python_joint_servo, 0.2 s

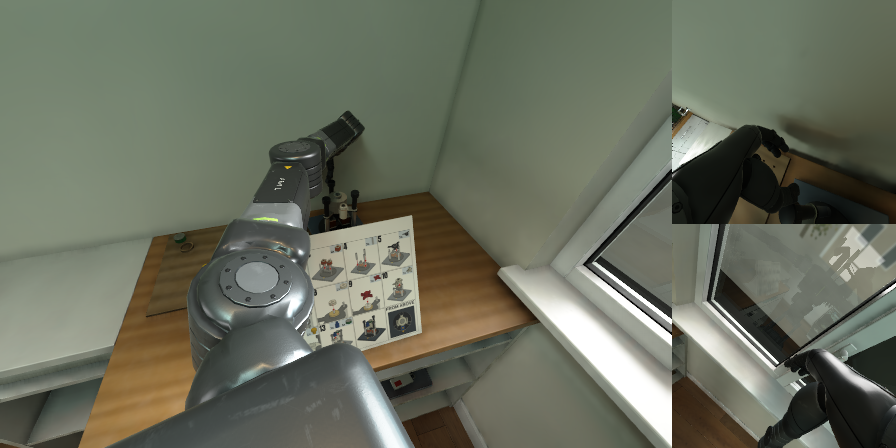R joints 107 49 -65 108 -100 103 -125, 444 -210 1308, 0 0 -100, 100 0 0, 96, tips 15 -12 123, 21 106 124, 4 106 125, -13 107 122, -28 104 102. L joints 74 68 -74 28 49 -86 93, 312 820 1005, 0 0 -100, 65 -76 0, 49, tips 15 -21 124, 24 -84 126, 6 -85 125, -10 -40 66, -21 -39 60. Torso joints 383. Base. Head 65 41. Camera 29 81 1483, 32 69 -66, 91 -42 0
right.servo_j([1.875, 0.856, -1.142, 1.878, -1.737, 1.792, -2.186])
right.gripper.move(0.096)
right.move_thumb(0.015, -0.012, 0.123)
right.move_index(0.021, 0.106, 0.124)
right.move_middle(0.004, 0.106, 0.125)
right.move_ring(-0.013, 0.107, 0.122)
right.move_little(-0.028, 0.104, 0.102)
left.servo_j([1.290, 1.180, -1.291, 0.493, 0.856, -1.503, 1.625])
left.gripper.move(0.049)
left.move_thumb(0.015, -0.021, 0.124)
left.move_index(0.024, -0.084, 0.126)
left.move_middle(0.006, -0.085, 0.125)
left.move_ring(-0.010, -0.040, 0.066)
left.move_little(-0.021, -0.039, 0.060)
torso.move(0.383)
base.move(0.000, 0.000, 0.000)
head.move(1.136, 0.712)

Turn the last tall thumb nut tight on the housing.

right.servo_j([1.874, 0.860, -1.140, 1.880, -1.735, 1.792, -2.187])
left.servo_j([1.251, 1.243, -1.281, 0.681, 0.878, -1.570, 1.724])
left.gripper.move(0.062)
left.move_thumb(0.015, -0.007, 0.125)
left.move_index(0.024, -0.085, 0.126)
base.move(0.000, 0.000, -0.001)
